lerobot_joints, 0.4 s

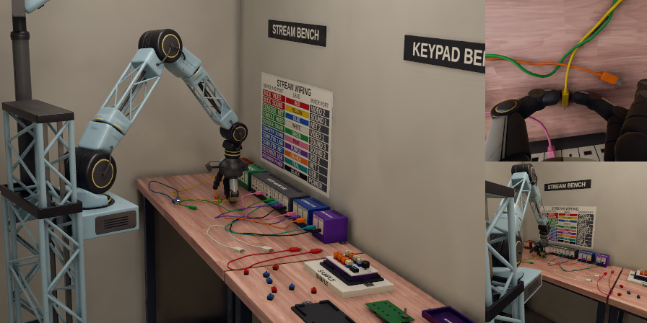R joints -19 38 -10 103 18 40 -71, 710 155 11, 0 9 -100, 37 93 8, 20, tips 0 -23 157, 30 124 157, 0 20 160, -30 125 157. Torso joints 469. Base. Camera -899 -2158 818, 57 79 -23, 81 -58 1
{"j1.pos": -18.6, "j2.pos": 38.1, "j3.pos": -9.8, "j4.pos": 103.3, "j5.pos": 17.8, "j6.pos": 39.5, "j7.pos": -71.2, "grip.pos": 13, "thumb_x.pos": 0.0, "thumb_y.pos": -22.6, "thumb_z.pos": 157.5, "index_x.pos": 30.3, "index_y.pos": 124.2, "index_z.pos": 157.3, "middle_x.pos": 0.0, "middle_y.pos": 20.3, "middle_z.pos": 159.9, "ring_x.pos": -30.3, "ring_y.pos": 124.8, "ring_z.pos": 156.8, "t1.pos": 469.1, "forward.pos": 0.0, "left.pos": 0.0, "turn_left.pos": 0.0}

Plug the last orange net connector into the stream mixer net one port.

{"j1.pos": -18.6, "j2.pos": 38.0, "j3.pos": -9.7, "j4.pos": 103.3, "j5.pos": 17.8, "j6.pos": 39.5, "j7.pos": -71.3, "grip.pos": 6, "thumb_x.pos": 0.0, "thumb_y.pos": -16.6, "thumb_z.pos": 157.5, "index_x.pos": 30.3, "index_y.pos": 124.5, "index_z.pos": 157.1, "middle_x.pos": 0.0, "middle_y.pos": 15.3, "middle_z.pos": 159.9, "ring_x.pos": -30.3, "ring_y.pos": 124.9, "ring_z.pos": 156.7, "t1.pos": 469.2, "forward.pos": 0.0, "left.pos": 0.0, "turn_left.pos": 0.0}
